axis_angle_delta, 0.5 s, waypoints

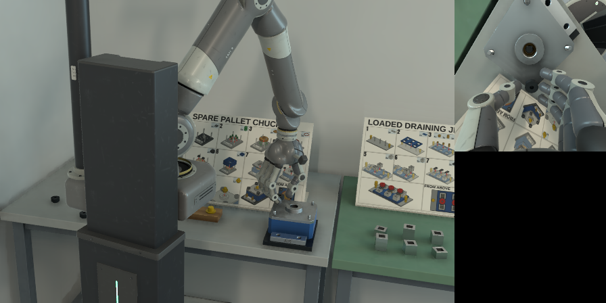R 442 -170 850, -3 2 -100, -79 62 4, 34, tips 0 -29 176, 30 27 179, 0 28 178, -30 28 178. Base. Camera -1125 -732 1575, 85 41 -34, 44 -90 3

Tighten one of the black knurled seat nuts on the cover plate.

position: 0.0 0.1 0.0; rotation: -0.01 0.00 -1.00 2.6; gripper: 2.4; thumb: 0.0 0.5 0.0; index: 0.0 -0.6 0.0; middle: 0.0 -0.5 0.0; ring: 0.0 -0.4 0.1
base: 0.0 0.0 0.0
